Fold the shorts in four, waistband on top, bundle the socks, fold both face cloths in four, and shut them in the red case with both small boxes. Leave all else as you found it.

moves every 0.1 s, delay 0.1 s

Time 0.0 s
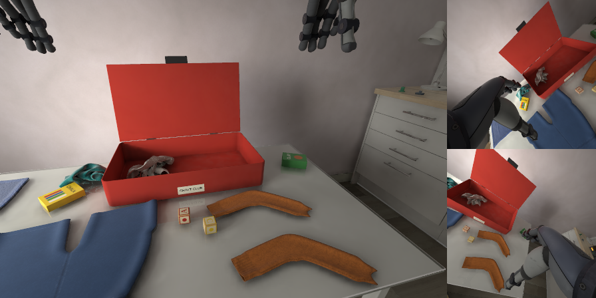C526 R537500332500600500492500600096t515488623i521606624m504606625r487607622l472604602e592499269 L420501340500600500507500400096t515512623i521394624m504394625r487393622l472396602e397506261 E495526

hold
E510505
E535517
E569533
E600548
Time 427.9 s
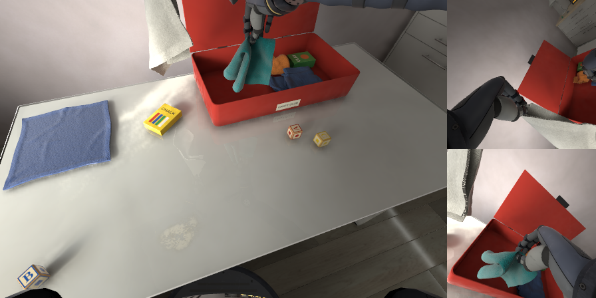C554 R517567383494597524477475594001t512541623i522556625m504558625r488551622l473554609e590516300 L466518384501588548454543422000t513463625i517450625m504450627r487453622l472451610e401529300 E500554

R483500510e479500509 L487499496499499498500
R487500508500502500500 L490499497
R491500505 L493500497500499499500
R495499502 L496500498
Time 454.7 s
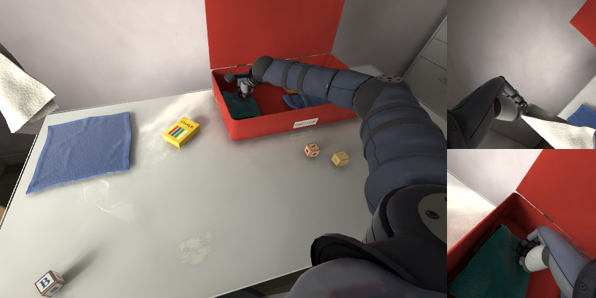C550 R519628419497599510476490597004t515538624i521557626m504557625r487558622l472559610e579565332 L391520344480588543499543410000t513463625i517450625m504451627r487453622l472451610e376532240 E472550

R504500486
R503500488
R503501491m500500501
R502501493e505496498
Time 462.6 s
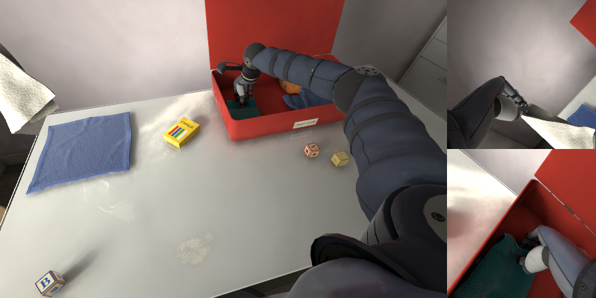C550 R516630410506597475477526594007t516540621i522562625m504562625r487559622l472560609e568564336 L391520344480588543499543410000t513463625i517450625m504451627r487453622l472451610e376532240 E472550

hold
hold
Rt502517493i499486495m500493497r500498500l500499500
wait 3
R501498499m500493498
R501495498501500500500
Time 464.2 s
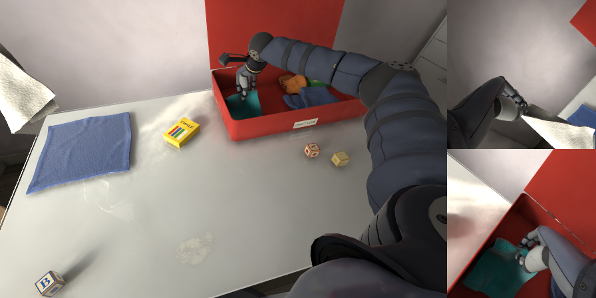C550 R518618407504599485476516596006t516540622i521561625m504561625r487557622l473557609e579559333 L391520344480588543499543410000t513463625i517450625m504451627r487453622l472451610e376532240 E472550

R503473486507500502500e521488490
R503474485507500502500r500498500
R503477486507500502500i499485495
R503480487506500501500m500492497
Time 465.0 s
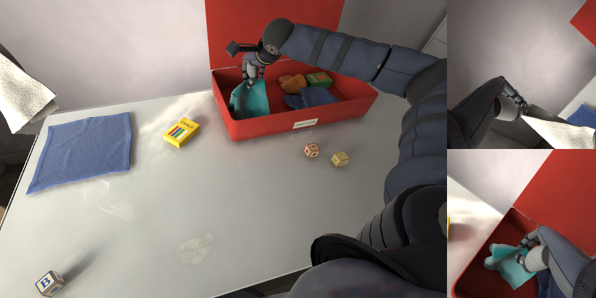C550 R520598396499600505476495597006t515541622i520562626m504561626r487556622l473557609e594553325 L391520344480588543499543410000t513463625i517450625m504451627r487453622l472451610e375532240 E472550

R500496497501500500500
R500498499
hold
hold
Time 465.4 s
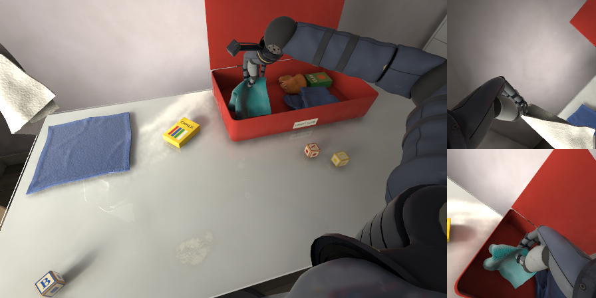C550 R520596395499600507476493597006t515541622i520562626m504561626r487556622l473556609e595553324 L391520344480588543499543410000t513463625i517450625m504451627r487453622l472451610e375532240 E472550

hold
hold
R500500500
hold
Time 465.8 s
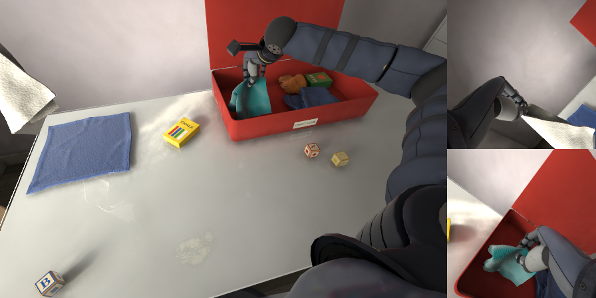C550 R520596395499600506476493597006t515541622i520562626m504561626r487556622l473556609e595553324 L391520344480588543499543410000t513463625i517450625m504451627r487453622l472451610e375532240 E472550

hold
hold
hold
hold
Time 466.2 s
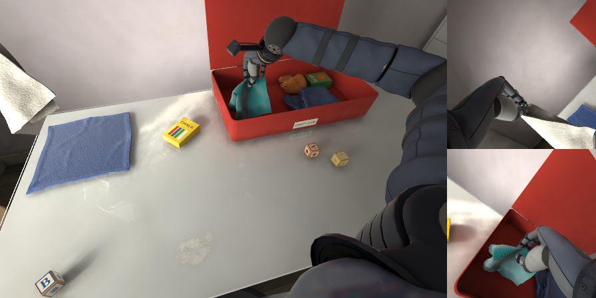C550 R520596395499600506476493597006t515541622i520562626m504561626r487556622l473556609e595553324 L391520344480588543499543410000t513463625i517450625m504451627r487453622l472451610e375532240 E472550

hold
hold
hold
hold
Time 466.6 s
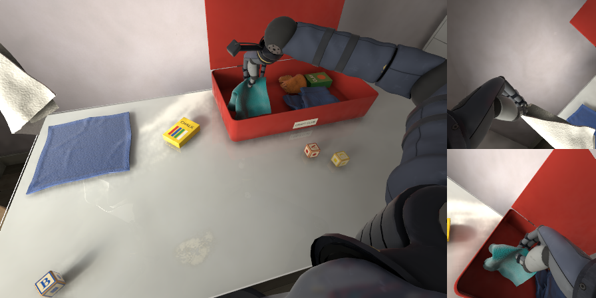C550 R520596395499600506476494597006t515541622i520562626m504561626r487556622l473556609e595553324 L391520344480588543499543410000t513463625i517450625m504451627r487453622l472451610e375532240 E472550

hold
hold
hold
hold
R501501498
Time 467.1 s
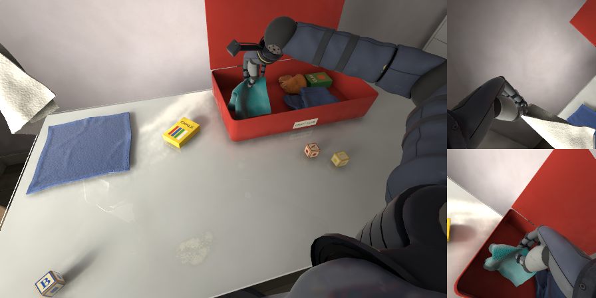C550 R520596395499600506476494597006t515541622i520562626m504561626r487556622l473556609e595553324 L391520344480588543499543410000t513463625i517450625m504451627r487453622l472451610e375532240 E472550

R501503496
R502505494
R503507493
R503509492
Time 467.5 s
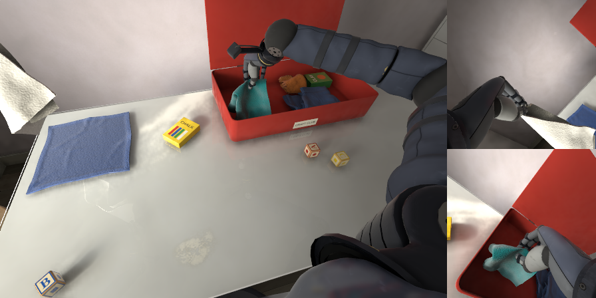C550 R521597393499600507476493597006t515541622i520562626m504561626r487556622l473556609e596553323 L391520344480588543499543410000t513463625i517450625m504451627r487453622l472451610e375532240 E472550

R502511492
R502514494
R501517496
R501518499499500500500
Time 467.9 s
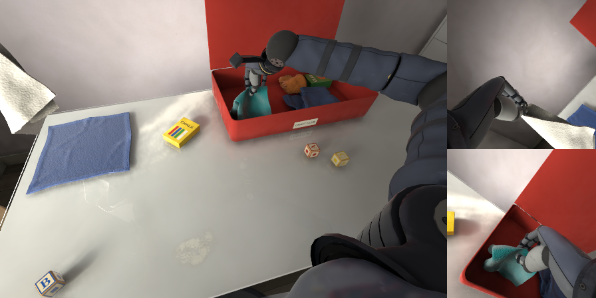C550 R522602390499600506476493597006t515541622i520562626m504561626r487556622l473556609e598554322 L391520344480588543499543410000t513463625i517450625m504451627r487453622l472451610e375532240 E472550

R500516501498500500500
R498512507497500500500
R496508513497500500500
R495506519497500499500r500498499
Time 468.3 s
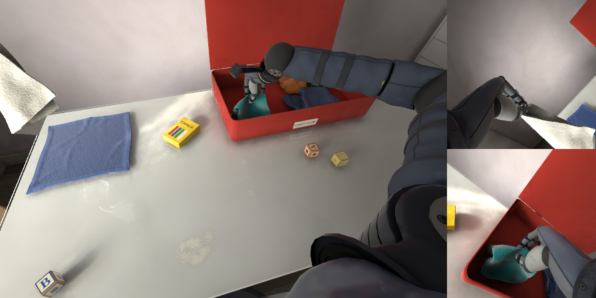C550 R522609391499600504476496597006t515541622i520562626m504561626r487556622l473556609e597556323 L391520344480588543499543410000t513463625i517450625m504451627r487453622l472451610e375532240 E472550

R494506521497500499500
R494506520497500499500e483499511
R495506518497500499500i500484495
R496506518497500499500
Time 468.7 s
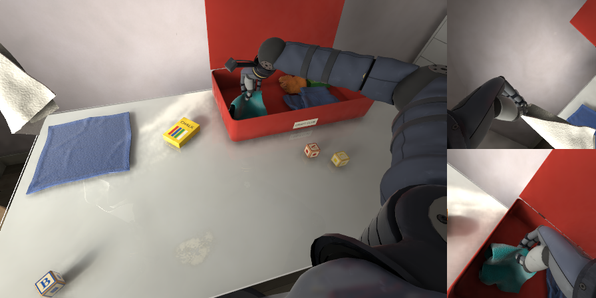C550 R520612399500600499476501597006t515541622i520562625m504561626r487556622l473556609e590557327 L391520344480588543499543410000t513463625i517450625m504451627r487453622l472451610e376532240 E472550

R495507518497500499500t503519492
R495507517497500499500m501491497l500499500
R495507517497500499500r501498500
R496508517497500499500t502520491i499484494
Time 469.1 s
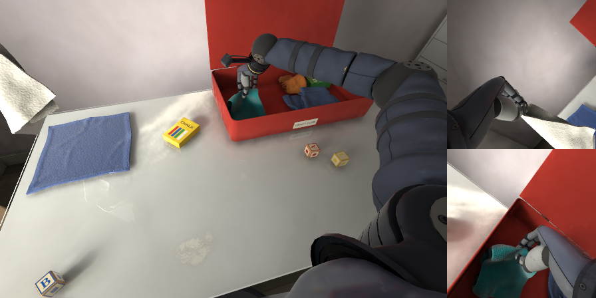C550 R518614406501600494476506597006t516540623i521561626m504561626r487556622l473556609e582558331 L391520344480588543499543410000t513463625i517450625m504451627r487453622l472451610e375532240 E472550

R495508517496500499500t502521491m500492496
R495509517496500499500
R495509516496500499500
R496510516497500499500
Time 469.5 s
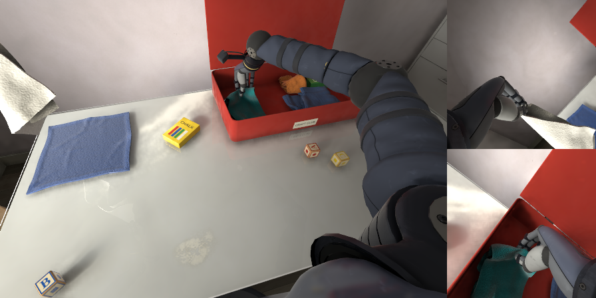C550 R516618414503599487476513596006t516539623i522560626m504560626r488555622l473556609e572560335 L391520344480588543499543410000t513463625i517450625m504451627r487453622l472451610e375532240 E472550

R496510516497500499500
R496511514497500499500
R497510511497500499500
R498509508498500499500
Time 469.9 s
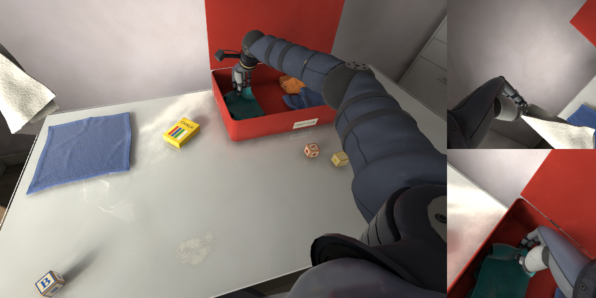C550 R514623420504598482476519595006t516539623i522560626m504560626r488555622l473556609e560562338 L391520344480588543499543410000t513463625i517450625m504451627r487453622l472451610e375532240 E472550

R498507506498500500500
R499506505
R499504503499500499500
R500502501
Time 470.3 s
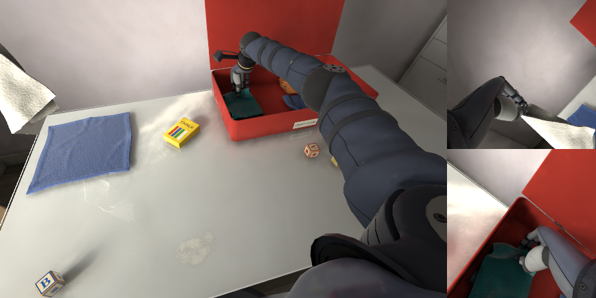C550 R513626423505598479476522595006t516539623i522560626m504560626r488555622l473556609e551564339 L391520344480588543499543410000t513463625i517450625m504451627r487453622l472451610e375532240 E472550

hold
R500500500
hold
hold
R500500500
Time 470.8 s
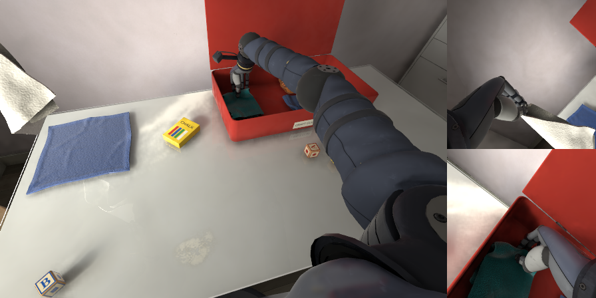C550 R513627423506597478476523595006t516539623i522560626m504560626r488555622l473556609e549564339 L391520344480588543499543410000t513463625i517450625m504451627r487453622l472451610e375532240 E472550

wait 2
R500500501502501501500
R500500503503502501500
R502500504505503501500
R502500505507504501500
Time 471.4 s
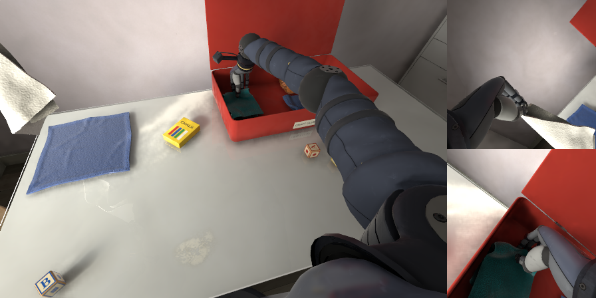C550 R513627424505598480478520595006t516539623i522560626m504560626r488555622l473556609e550564339 L391520344480588543499543410000t513463625i517450625m504451627r487453622l472451610e375532240 E472550

R502500506508504502500
R500500506508504502500r500498499
R500500504506503502500e510498499
R500500503504502501500
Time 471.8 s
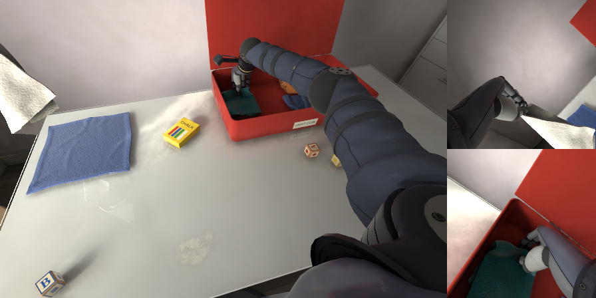C550 R513627427502600491483509598005t516540623i522560626m504560626r488555622l473556609e556565338 L391520344480588543499543410000t513463625i517450625m504451627r487453622l472451610e375532240 E472550

R500499502503501501500
hold
hold
hold
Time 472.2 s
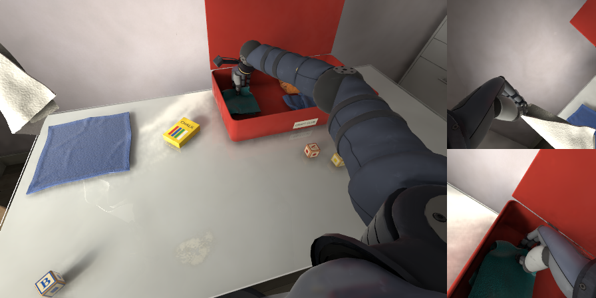C550 R513627428500600495485505599005t516540623i522561626m504560626r487555622l473556609e558564338 L391520344480588543499543410000t513463625i517450625m504451627r487453622l472451610e375532240 E472550

R500500501501500499500
R500501502t501514495i499488496m500494497r500501500l500502500
R499501502503501500500t500500499i499497498m500500498r500506500l500507500
R499501502504501501500t499492501i499501499m500502499r500508499l500507500
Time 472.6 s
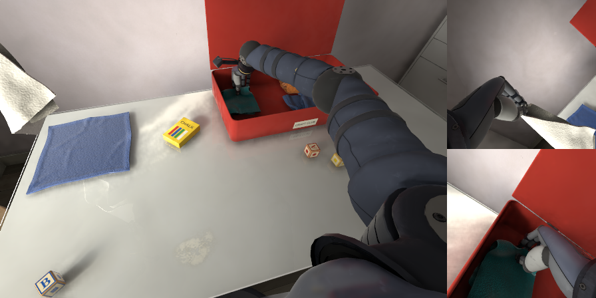C550 R513627428501600496485504599006t516540623i522561626m504560626r487556622l473557609e557564338 L391520344480588543499543410000t513463625i517450625m504451627r487453622l472451610e375532240 E472550

R499500502505500501500t499486502i499507500m500507500r500512499l500511500
R499500503505500501500t500489502i500505500m500505500r500506500l500506500
R499499503505500500500t500487501i500507500m500507500r500507500l500508500
R499498502505500500500t501490500m500503500
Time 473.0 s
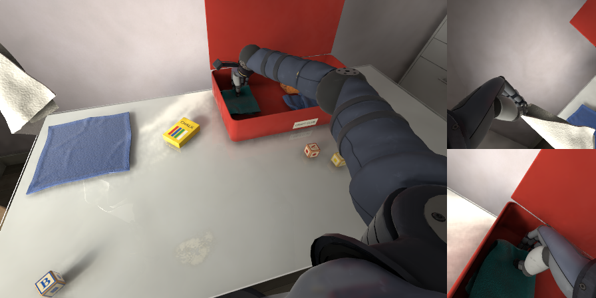C550 R513627430500600503485497599024t515527625i521566626m504567625r487567622l473567609e559565338 L391520344480588543499543410000t513463625i517450625m504451627r487453622l472451610e375532240 E472550

R499495503506500501500i500502500
R500492503506500501500t500498500
R500488502507500501500t500503500
R499484501507500501500t500505500
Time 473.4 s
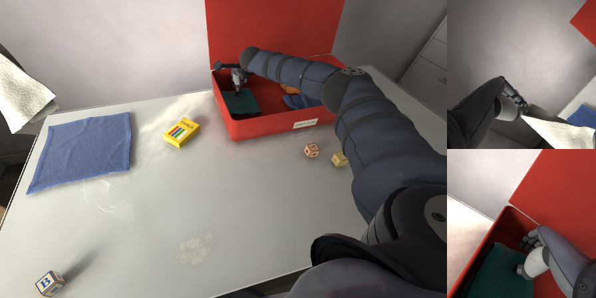C550 R512625431499599512485488598035t515519624i521569625m504569625r487570621l473572609e562564337 L391520344480588543499543410000t513463625i517450625m504451627r487453622l472451610e375532240 E472550

R500481499506500501500
R501478496505500501500
R503477491504500501500e518489497
R503477487503500501500e520487496
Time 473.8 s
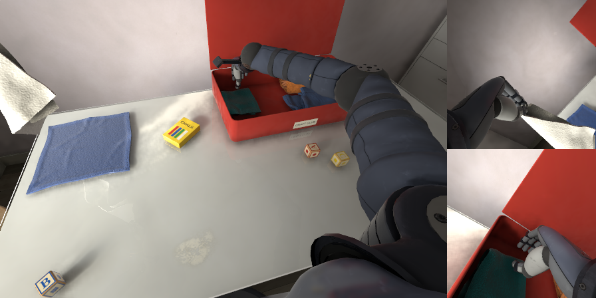C550 R513616431498598520486479597030t515524624i521569625m504569625r487570621l473572609e568562336 L391520344480588543499543410000t513463625i517450625m504451627r487453622l472451610e376532240 E472550

R503481486502500500500
R503487486502500500500
R502492492
hold
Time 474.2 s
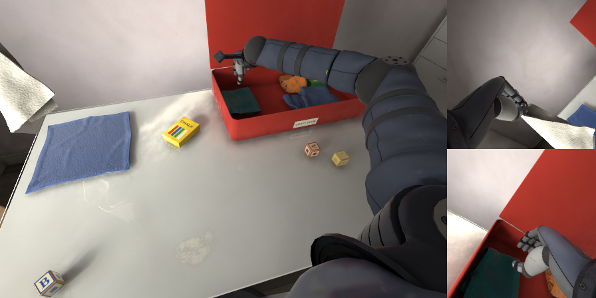C550 R514609426497597524486476596030t515524624i521569625m504569625r487570621l473572609e576557334 L391519344480588543499543410000t513463625i517450625m504451627r487453622l472451610e376532240 E472550

hold
hold
hold
hold
hold
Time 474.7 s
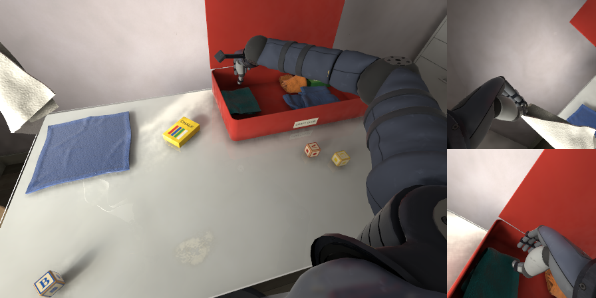C550 R514608425497597524486476596030t515524624i521569625m504569625r487570621l473572609e577557334 L391519344480588543499543410000t513463625i517450625m504451627r487453622l472451610e376532240 E472550

hold
hold
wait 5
R501501496500499500500t500497500i500503500m500504500r500503500l500504500
R501502492t500495500i500505500m500505500r500505500l500505500
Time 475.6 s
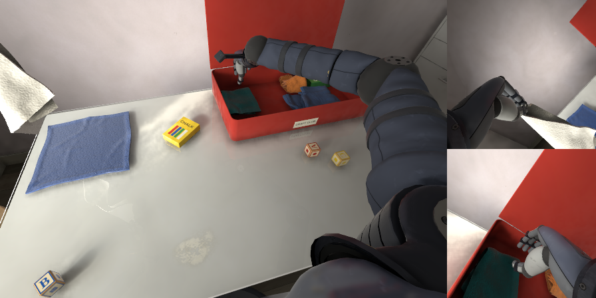C550 R514608425497597524486476596030t515524624i521569625m504569625r487570621l473572609e577557334 L391519344480588543499543410000t513463625i517450625m504451627r487453622l472451610e376532240 E472550

R502504488501499500500r500504500
R503505485501498501500
R504508481501497501500
R504510478501497500500
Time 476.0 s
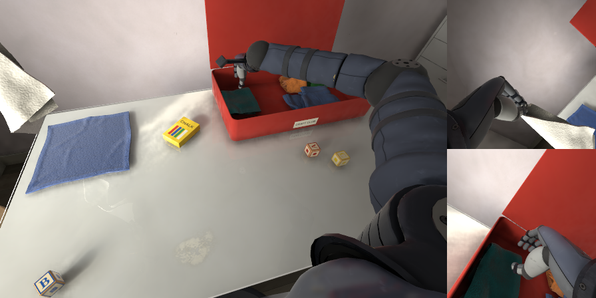C550 R514610420496597525484475595040t515519624i521574625m504574625r487575621l473576609e581558332 L391519344480588543499543410000t513463625i517450625m504451627r487453622l472451610e376532240 E472550

R504513476502497500500
R504516475502497501500
R504518477501497501500
R503517481501498501500
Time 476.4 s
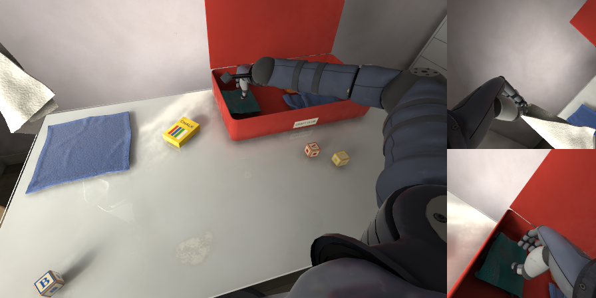C550 R516615411494596527480472594040t515519624i521574625m504574625r487575621l473577609e589560328 L391519344480588543499543410000t513463625i517450625m504451627r487453622l472451610e376532240 E472550

R503516485502498500500
R502514488
R502511492501499500500
R501508495
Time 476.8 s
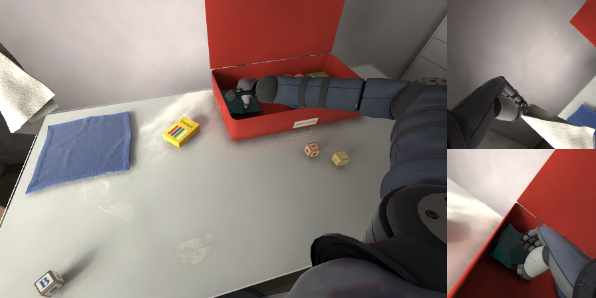C550 R517622404493595529477470593040t515519624i521574625m504574625r487575621l473577609e593563325 L391519344480588543499543410000t513463625i517450625m504451627r487453622l472451610e376532240 E472550

R500504497
hold
hold
hold
hold
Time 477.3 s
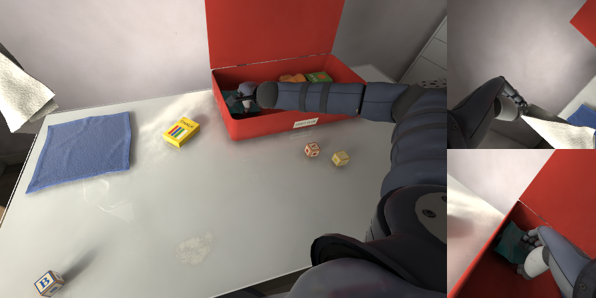C550 R518624403493595530477469592040t515519624i521574625m504574625r487575621l473577609e593564324 L391519344480588543499543410000t513463625i517450625m504451627r487453622l472451610e376532240 E472550

R500501500
R500503500
R500505500e500498500
R500506500
R500505499
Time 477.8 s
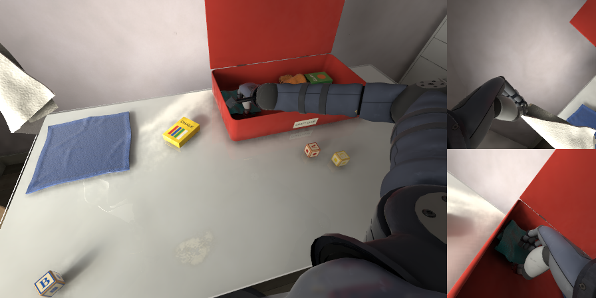C550 R518626403493595530477469592040t515519624i521574625m504574625r487575621l473577609e593564325 L391519344480588543499543410000t513463625i517450625m504451627r487453622l472451610e376532240 E472550

R501506499
R501505500
R500506500
R500505500
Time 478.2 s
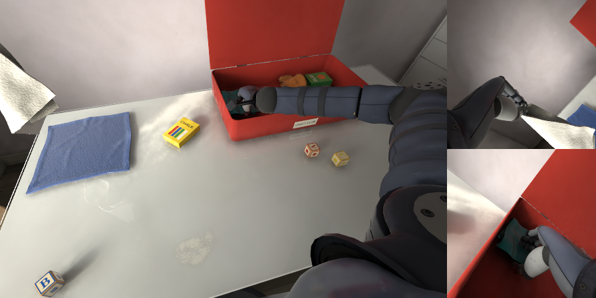C550 R518629402493595530477469592040t515519624i521574625m504574625r487575621l473577609e592565325 L391520344480588543499543410000t513463625i517450625m504451627r487453622l472451610e375532240 E472550

R500504500
R501503500
hold
hold
R500504502500501500500t499502500i500498500m500498500r500498500l500498500
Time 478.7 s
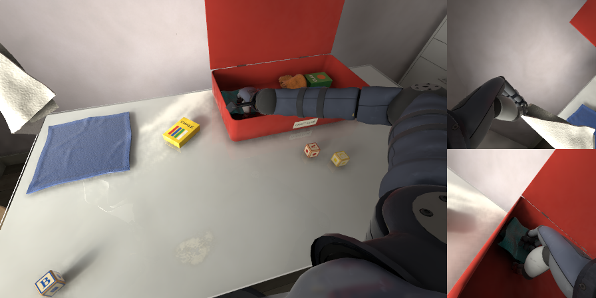C550 R518630403493595530477469592040t515520624i521574625m504574625r487575621l473577609e592565325 L391520344480588543499543410000t513463625i517450625m504451627r487453622l472451610e376532240 E472550

R500505503t500505500i500497500m500499500r500494500l500494500
R500506503501500500500t500512498i500494499m500497499r500494500
R500505503t501520496i500490498m501495499r500495500l500495500
R500504503t502520494i499489497m501493498r500497500l500497500
